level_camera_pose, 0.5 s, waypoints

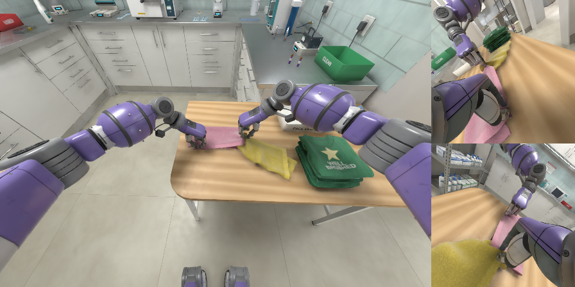R 127 458 401, 0 100 0, -100 0 -1, 0, tips 15 37 123, 16 55 124, 7 45 63, -10 43 56. L -75 495 376, 1 100 0, -100 1 -5, 0, tips 16 -37 122, 16 -56 123, 7 -44 63, -10 -42 56. Base. Head 0 52. Camera 1309, 0 78 62, 100 0 0
R532615350500600500400500499000t500500500i500500500m500500500r500500500 L481624344501600500400501495000t500500500i500500500m500500500r500500500 B500500500 E500500

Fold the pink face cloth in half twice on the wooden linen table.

Rt501509497i502492497m500499501 L482624344501600500400501495000t500495499i500503499m500500499
